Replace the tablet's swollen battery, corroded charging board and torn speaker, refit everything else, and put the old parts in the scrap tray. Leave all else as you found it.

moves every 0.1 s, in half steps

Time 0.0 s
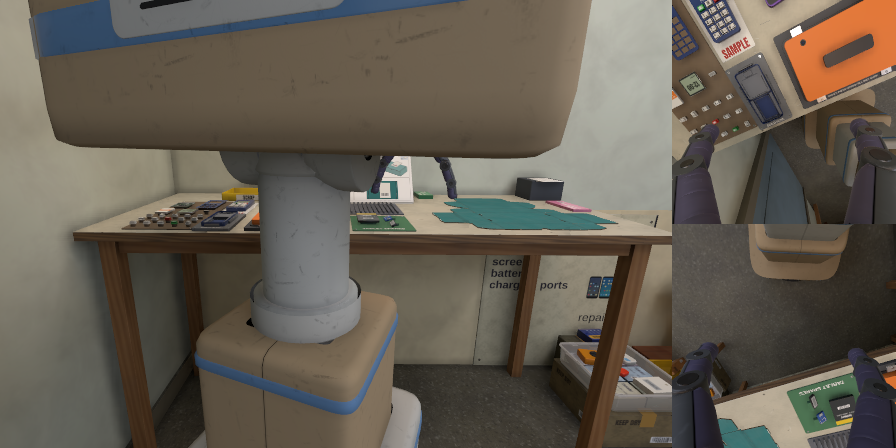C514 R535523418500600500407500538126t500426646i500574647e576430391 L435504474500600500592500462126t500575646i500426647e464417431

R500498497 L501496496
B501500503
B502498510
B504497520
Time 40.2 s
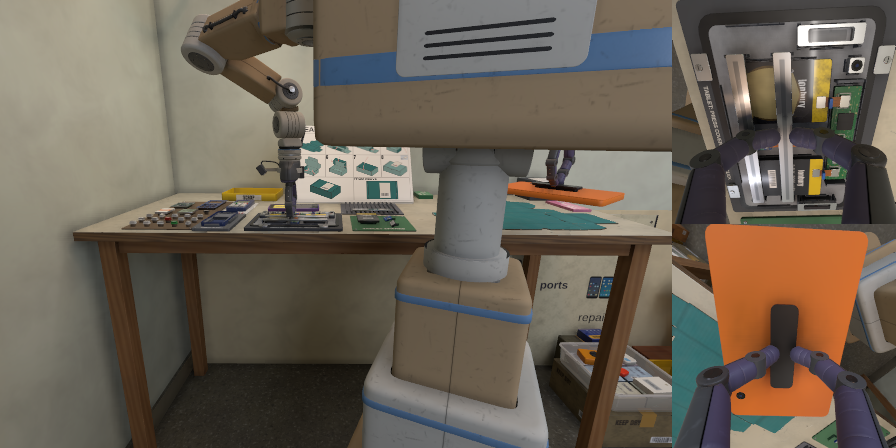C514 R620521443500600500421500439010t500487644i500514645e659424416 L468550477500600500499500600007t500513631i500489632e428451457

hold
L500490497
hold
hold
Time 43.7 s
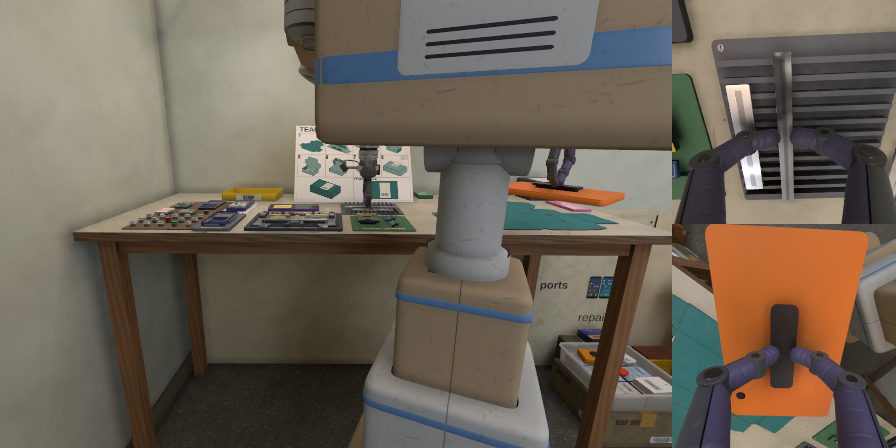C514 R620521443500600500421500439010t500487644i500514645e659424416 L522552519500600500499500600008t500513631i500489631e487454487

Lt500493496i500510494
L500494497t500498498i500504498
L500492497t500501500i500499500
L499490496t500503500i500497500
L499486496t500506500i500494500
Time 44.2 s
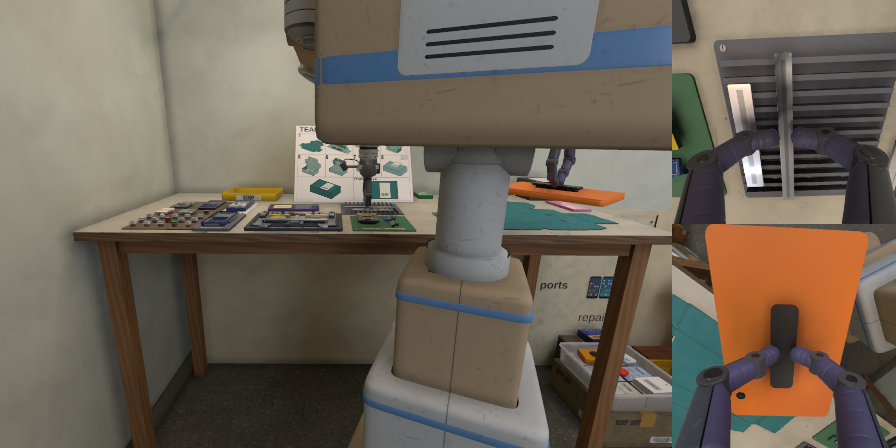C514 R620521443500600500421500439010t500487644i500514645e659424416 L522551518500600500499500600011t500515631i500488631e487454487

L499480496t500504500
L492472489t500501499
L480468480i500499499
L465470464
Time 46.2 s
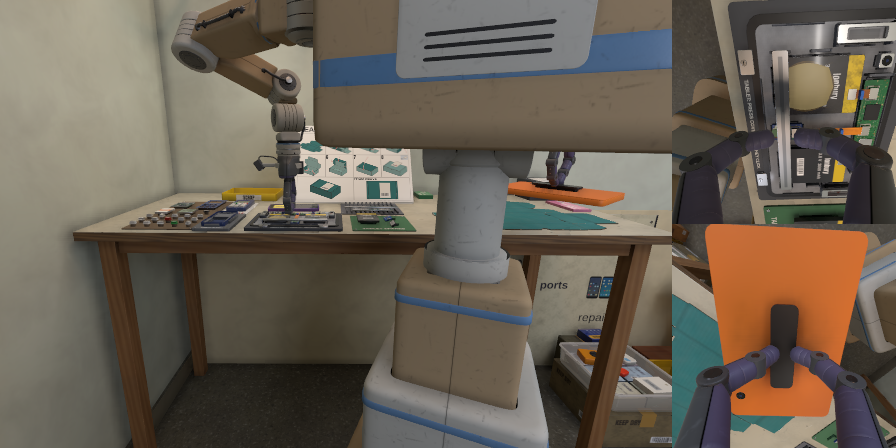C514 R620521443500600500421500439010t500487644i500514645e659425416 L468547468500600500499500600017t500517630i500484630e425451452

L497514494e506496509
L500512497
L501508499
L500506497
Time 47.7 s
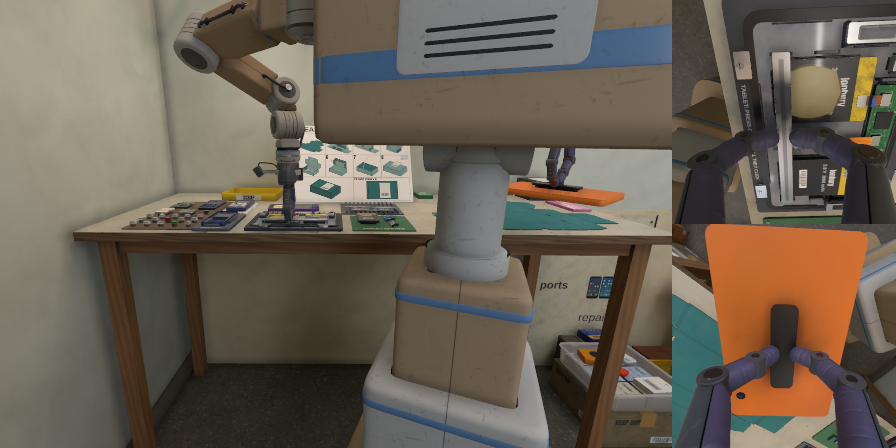C514 R620521443500600500421500439010t500487644i500514645e659424416 L468551468500600500499500600008t500513630i500488631e426450453

Lt500487490i500521485
Lt500482486i500527478
Lt500482487
L500496497t500481487i500528478
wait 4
L500496497
L500494497
L500492497
L500492497
L500490497t500481485i500529476
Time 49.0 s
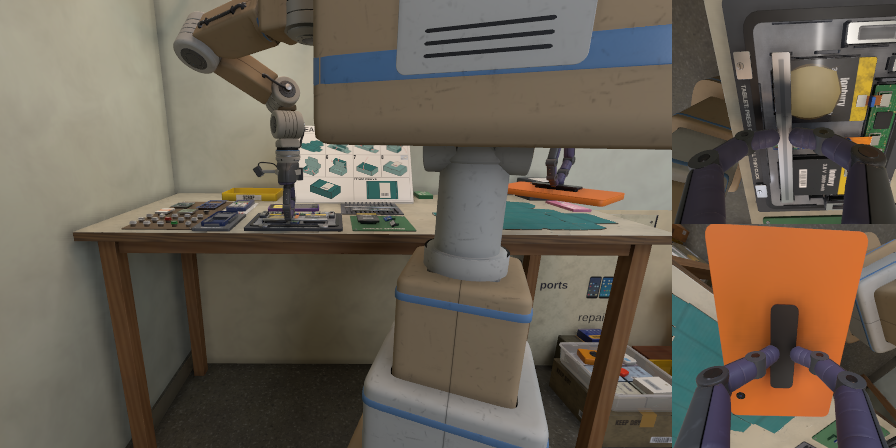C514 R620521443500600500421500439010t500487644i500514645e659424416 L468551468500600500499500600007t500513631i500489632e426450453

hold
L500488497
L501486499
L501488499
L501494499
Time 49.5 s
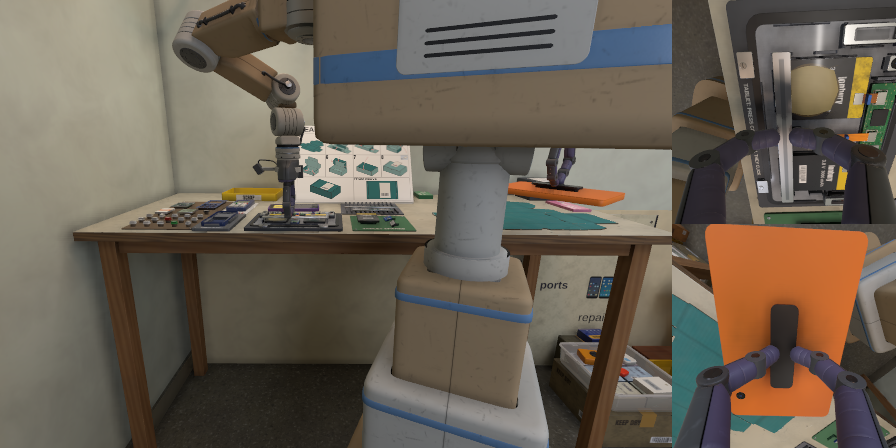C514 R620521443500600500421500439010t500487644i500514645e659424416 L468549468500600500499500600007t500513631i500489632e425450453

hold
hold
L501492499t500482486i500527477
L500486497t500485489i500523482
L500482497t500487490i500521484
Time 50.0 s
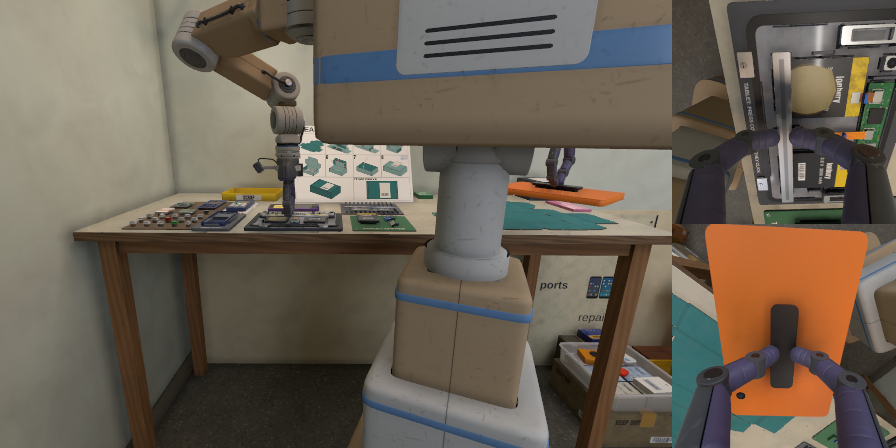C514 R620521443500600500421500439010t500487644i500514645e659424416 L468548468500600500499500600007t500513631i500489632e425450452

L501480499t500488491i500519486
L510482507t500489492i500517487
L521484519t500490493i500516488
L536486537i500515489
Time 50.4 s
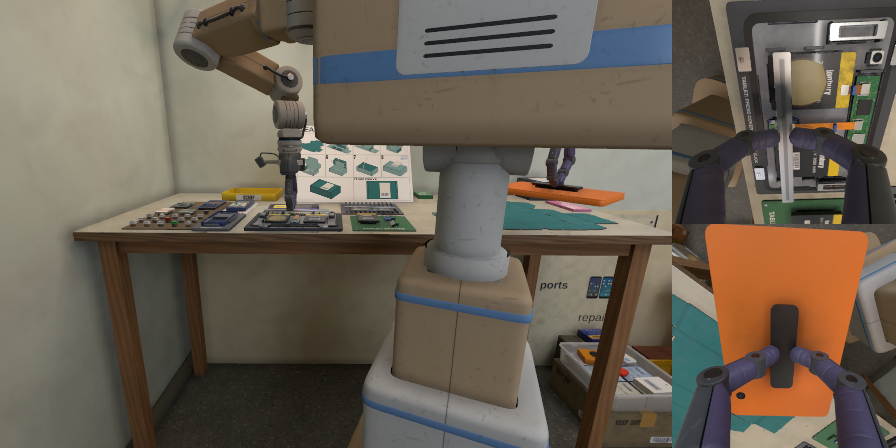C514 R620521443500600500421500439010t500487644i500514645e659424416 L469545469500600500499500600008t500513631i500489632e426449454

L553488554t500491493i500514490
L563492567i500513491
L567494571t500491494
L569494573i500512492e579494569
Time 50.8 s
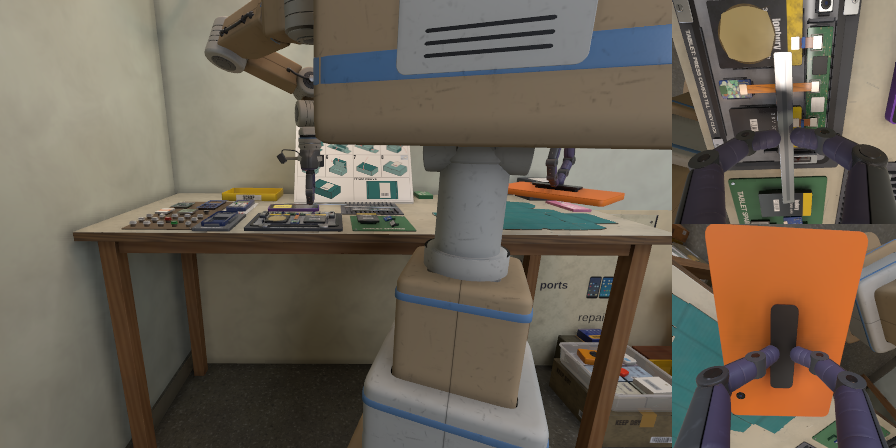C514 R620521443500600500421500439010t500487644i500514645e659424416 L483543484500600500499500600008t500514631i500489631e438448468

L570496571e579492560
L567496571e580496553
L569496573i500512493
L569496573
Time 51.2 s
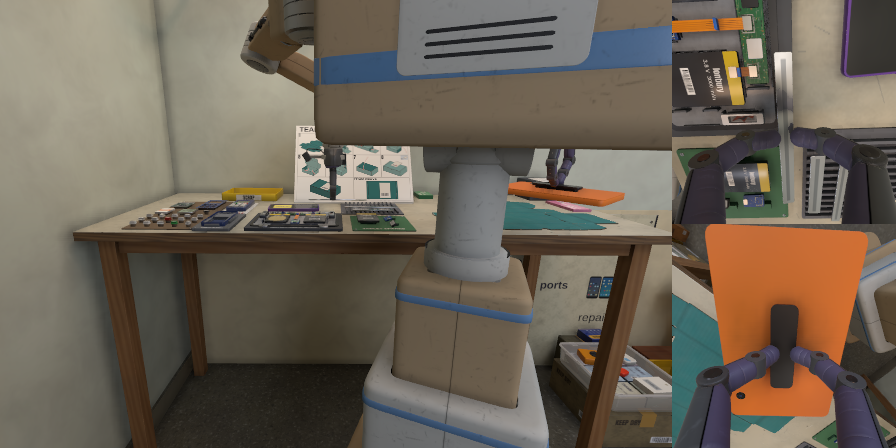C514 R620521443500600500421500439010t500487644i500514645e659424416 L496543498500600499499501600008t500514631i500490630e455447480

L569496573
L569498573
L569500573
L563508567
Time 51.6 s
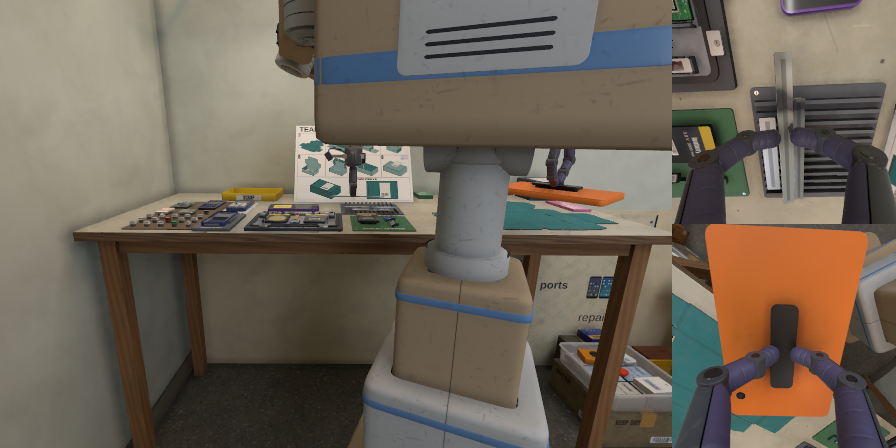C514 R620521443500600500421500439010t500487644i500514645e659424416 L510544514500600499499501600008t500514631i500490630e475449486

L556516560
L541522544
L525526529
L508524511
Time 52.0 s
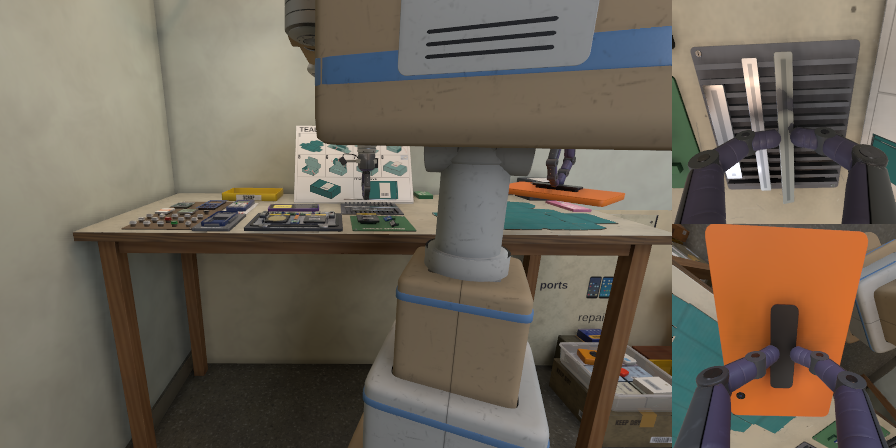C514 R620521443500600500421500439010t500487644i500514645e659424416 L522549527500600499499501600008t500514631i500490630e494454487

L501518501t500490493i500511494
L500510497
L499506496
hold
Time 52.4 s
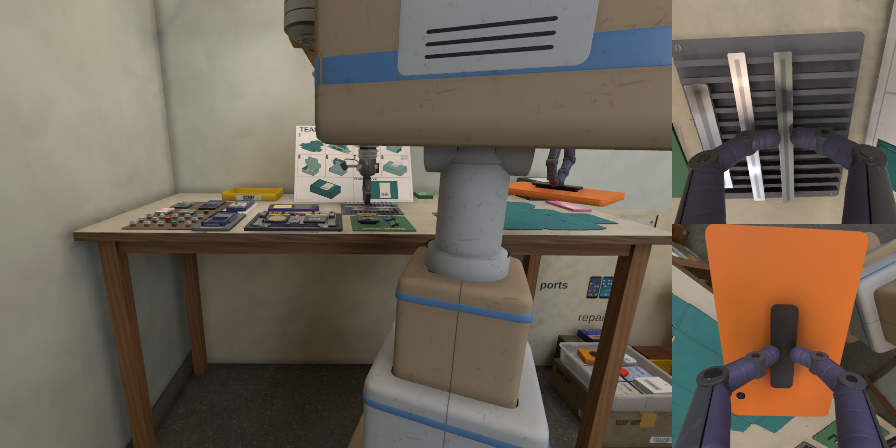C514 R620521443500600500421500439010t500487644i500514645e659424416 L522552527500600500499500600008t500514631i500489631e496457486

hold
hold
hold
hold
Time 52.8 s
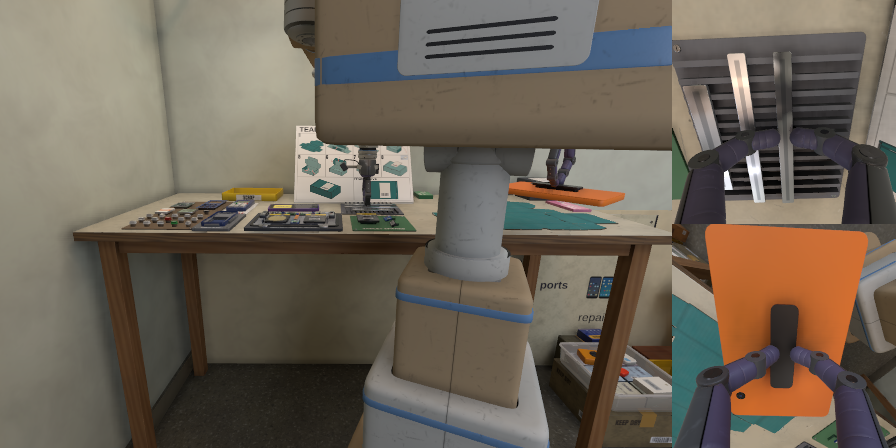C514 R620521443500600500421500439010t500487644i500514645e659424416 L522553527500600500499500600008t500513631i500489631e496457486

L497496494
hold
hold
hold
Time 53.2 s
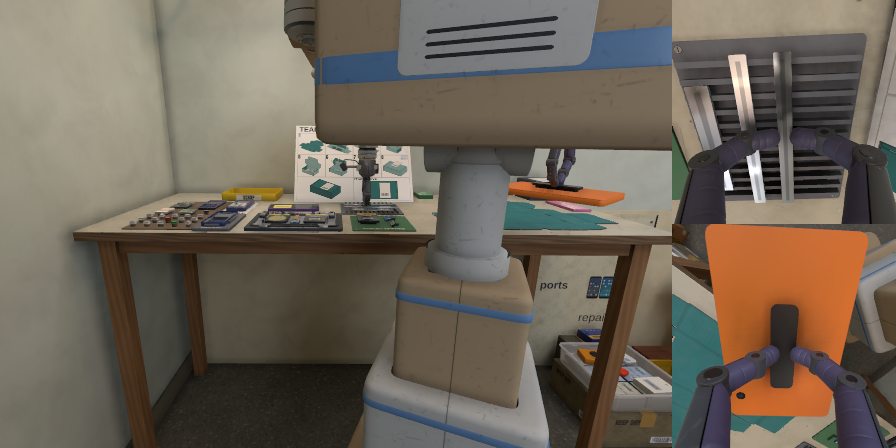C514 R620521443500600500421500439010t500487644i500514645e659424416 L522552527500600500499500600008t500513631i500489631e495457486

Lt500495497i500506497
L499494496t500500501i500501500
L499492496t500502500i500498500
L499488496t500505500i500495500
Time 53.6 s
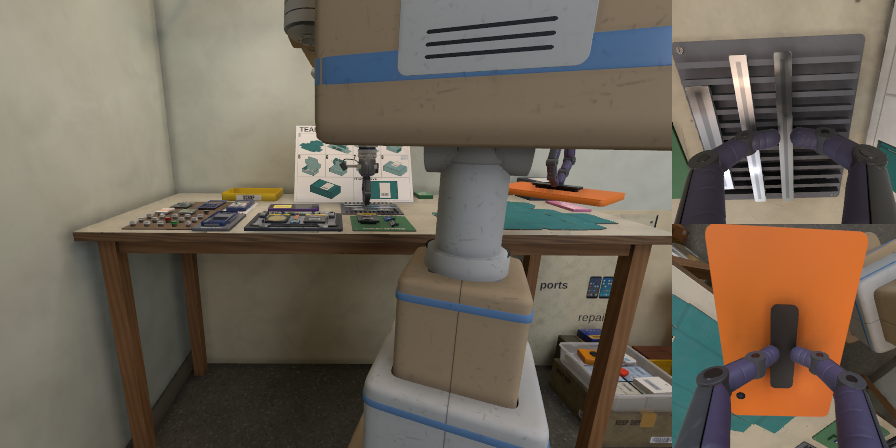C514 R620521443500600500421500439010t500487644i500514645e659424416 L522552527500600500499500600008t500514631i500489631e495456486

L500484494i500494500
L500484494t500502499
L500488494
Li500499499
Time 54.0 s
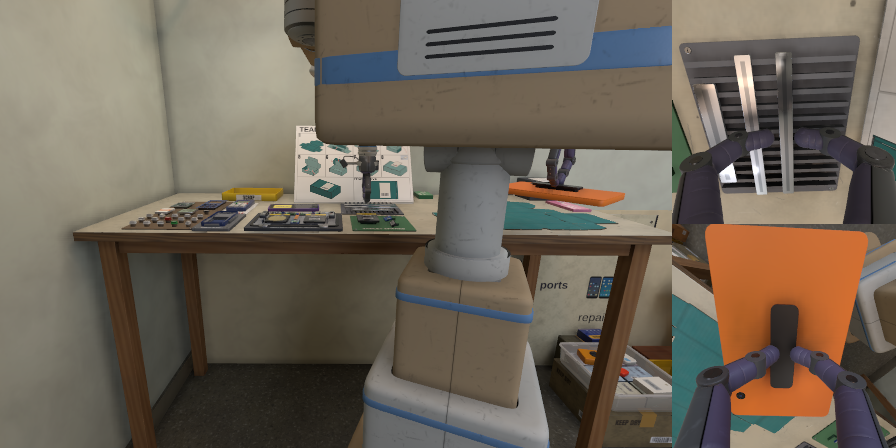C514 R620521443500600500421500439010t500487644i500514645e659424416 L522550527500600500499500600018t500518630i500483631e494455487

hold
L499496496
L497494494t500505500i500494500
L492482486t500515500i500485500
L483470472
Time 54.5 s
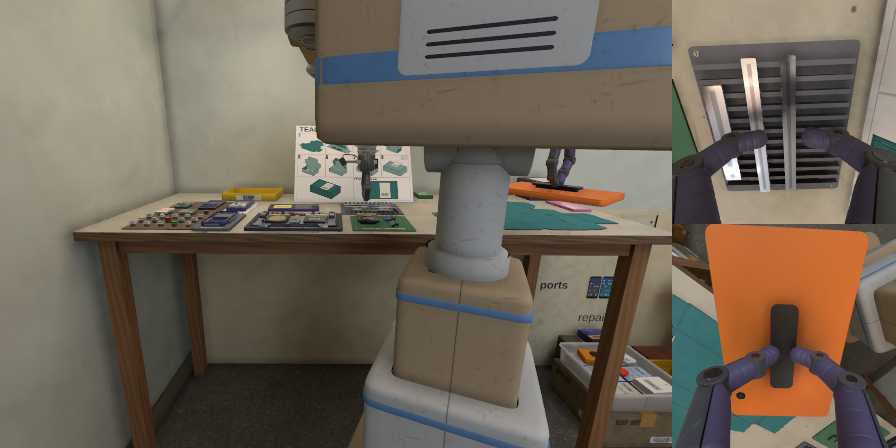C514 R620521443500600500421500439010t500487644i500514645e659424416 L521548526500600500499500600030t500524630i500477631e492453487

L469468449
L455474429e414476498
L446482416e410482491
L443490410e414492484
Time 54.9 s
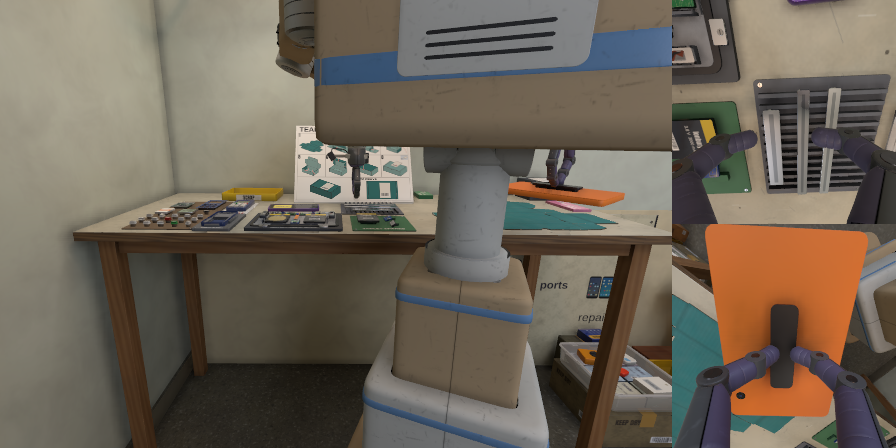C514 R620521443500600500421500439010t500487644i500514645e659424416 L511543511500600501499499600048t500533630i500468631e473448486

L442496409e420500478
L443500407e428502475
L444506412
L451510422
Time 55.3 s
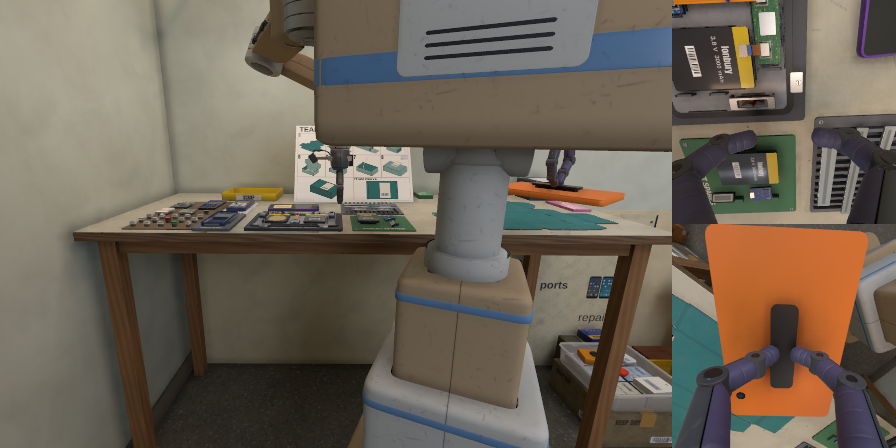C514 R620521443500600500421500439010t500487644i500514645e659424416 L499544492501600501499499600048t500533630i500468631e455448480

L465514442
L479516462
L492516480
L496514493
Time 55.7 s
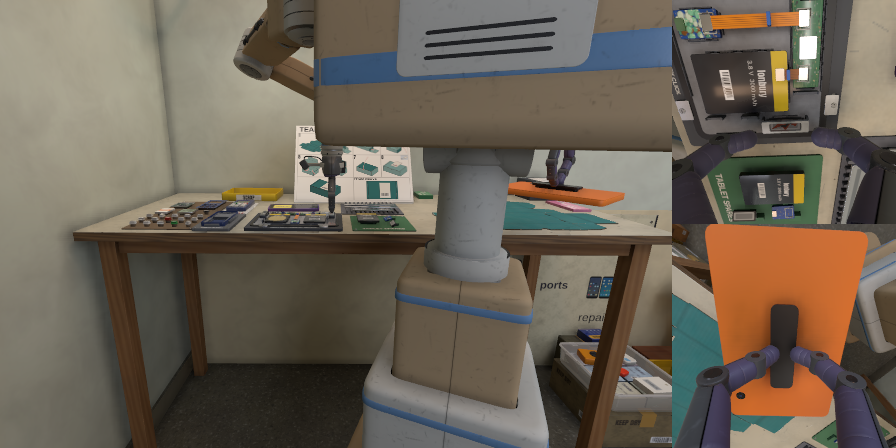C514 R620521443500600500421500439010t500487644i500514645e659424416 L495548486500600500499500600048t500533630i500468631e450451477

L500512497
L501510499
L501506499
L500502497
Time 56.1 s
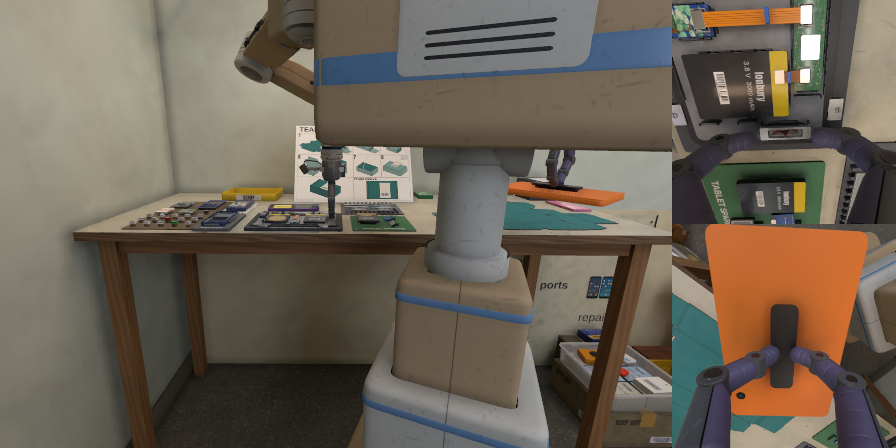C514 R620521443500600500421500439010t500487644i500514645e659424416 L495551486500600500499500600048t500533630i500468631e450452477

hold
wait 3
L501498499
L503498500
hold
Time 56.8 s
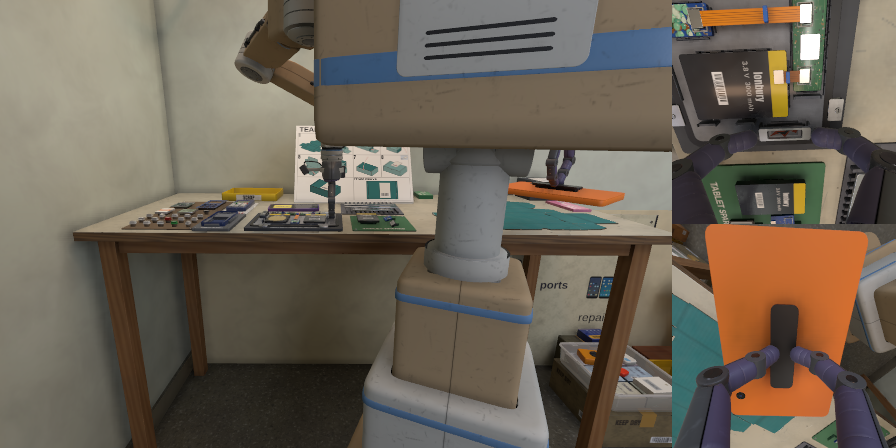C514 R620521443500600500421500439010t500487644i500514645e659424416 L495551486500600500499500600048t500533630i500468631e450453477

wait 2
Lt500496500i500505500
hold
Li500505500
Li500505500
Lt500495499i500506498
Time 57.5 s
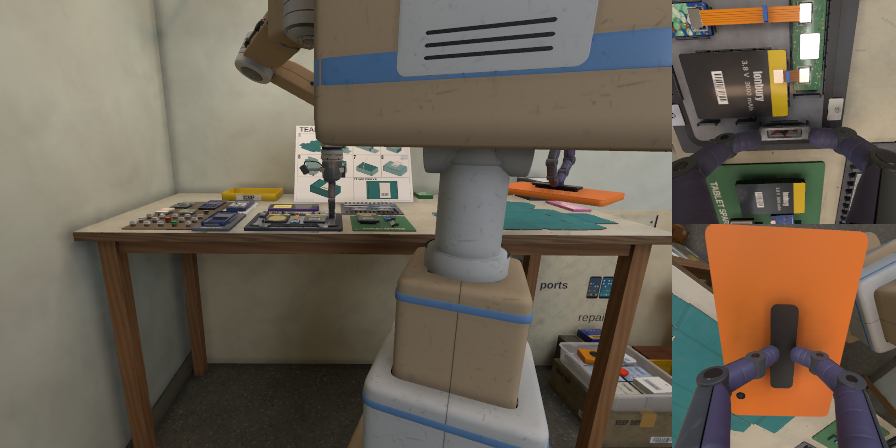C514 R620521443500600500421500439010t500487644i500514645e659424416 L495551486500600500499500600041t500530631i500472631e450453477

hold
Lt500494498
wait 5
L503496497
hold
hold
Lt500494498i500508497
hold
Lt500493497i500510496
hold
Lt500491497i500511496
hold
Lt500490496i500513495
hold
L501494496t500489495i500515494
hold
Lt500488495i500516493
hold
Lt500487494i500518492
hold
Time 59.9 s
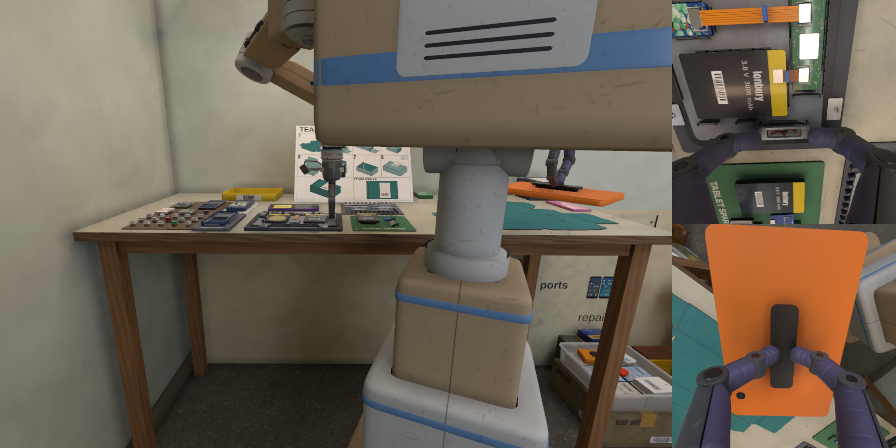C514 R620521443500600500421500439010t500487644i500514645e659424416 L495551486500600500499500600041t500529631i500472631e450452477

Lt500486493i500519491
hold
Lt500485493i500521490
hold
Lt500484492i500522489
hold
Lt500483491i500524488
hold
Lt500482491i500525487
L501492499
L501490499t500481490i500526486
Lt500480490i500527485
L503488497t500480489i500528484
hold
L501488496
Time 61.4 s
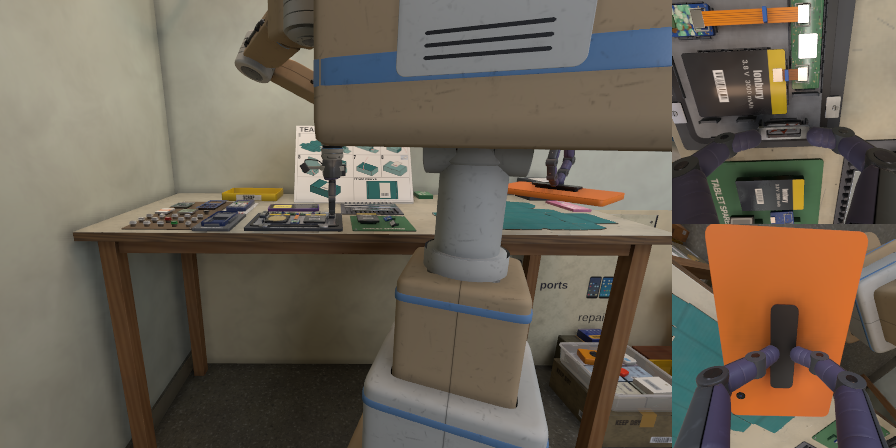C514 R620521443500600500421500439010t500487644i500514645e659424416 L495550486500600500499500600040t500529631i500472631e450452477

hold
hold
hold
hold
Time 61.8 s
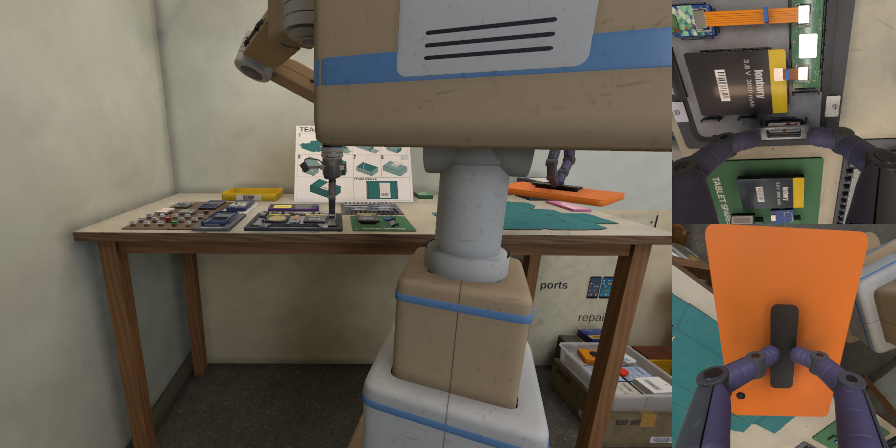C514 R620521443500600500421500439010t500487644i500514645e659424416 L495549486500600500499500600040t500529631i500472631e450452477

L500492497t500481490i500527485
L500488497t500483491i500524487
L501482499t500485492i500522489
L501480499500502500500t500486492i500520490
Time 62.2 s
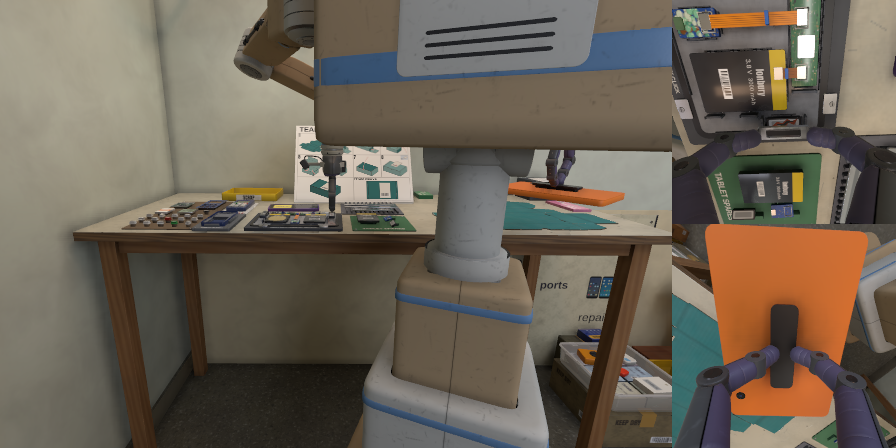C514 R620521443500600500421500439010t500487644i500514645e659424416 L495547486501600500499500600040t500529631i500472632e450451477

L503480503499516501500t500487493i500519491
L506482511501530501500
L511484523501538501500t500488494i500518492
L515486533500538500500
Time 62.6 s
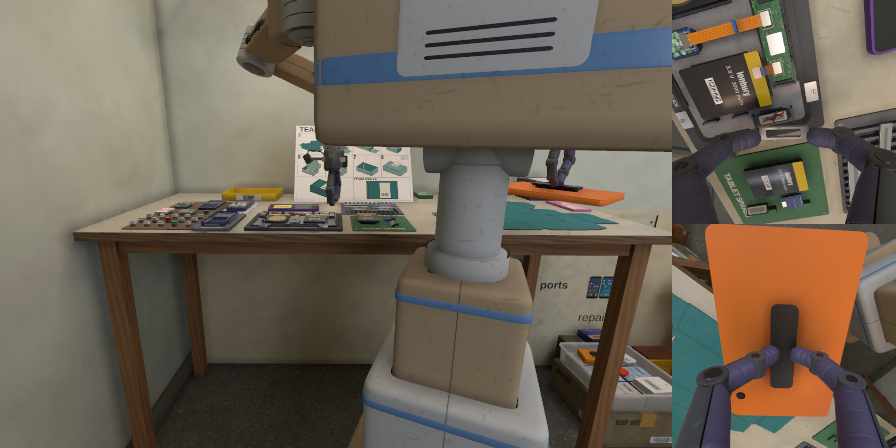C514 R620521443500600500421500439010t500487644i500514645e659424416 L497544490500600500521500598040t500529631i500471632e451449478

L519490540500538500500i500517492e530486516
L521494544500538500500t500489494
L521496544500536500500t500489495
L521496544500536500500
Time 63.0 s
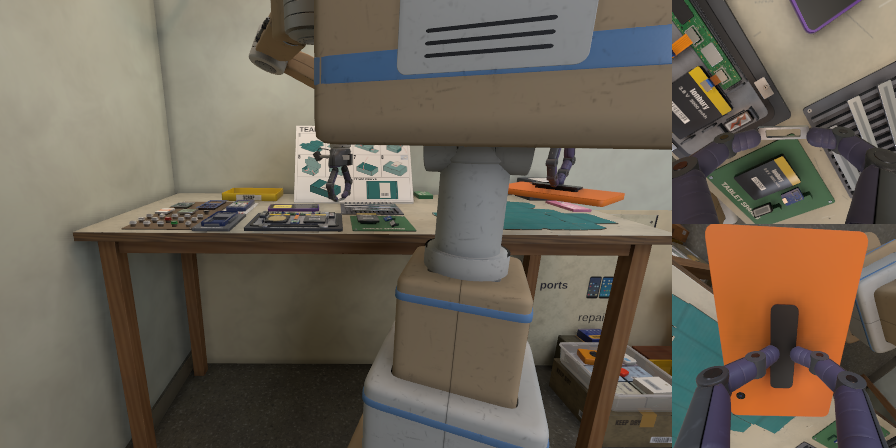C514 R620521443500600500421500439010t500487644i500514645e659424416 L500543499500600499545501589040t500528631i500471632e458447481

L521496544503538500500
L521496544503538500500
L519496543500538500500
L519496545500538500500
